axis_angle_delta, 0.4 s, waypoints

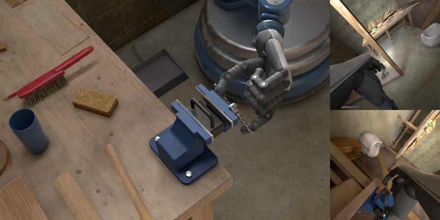R 502 -696 773, -4 -100 -7, 97 -3 -24, 45, tips -8 25 171, 32 121 179, 9 62 105, -14 57 93, -30 55 85. L 502 -93 944, 0 0 -100, -100 0 0, 136, tips 21 16 175, 30 -148 177, 6 -149 178, -18 -150 173, -40 -147 146. Camera 951 -1136 1654, -51 30 -81, 64 76 -12

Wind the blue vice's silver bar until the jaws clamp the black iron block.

right position: -0.1 0.0 -0.1; rotation: 0.08 -0.99 -0.07 1.8; gripper: 8.8; thumb: 2.7 -2.6 0.2; index: -3.4 3.2 -1.2; middle: 0.0 0.0 0.0; ring: 0.0 0.0 0.0; little: 0.0 0.0 0.0
left position: -0.1 -0.1 0.0; rotation: -0.43 -0.90 -0.08 0.1; thumb: 0.0 0.0 0.0
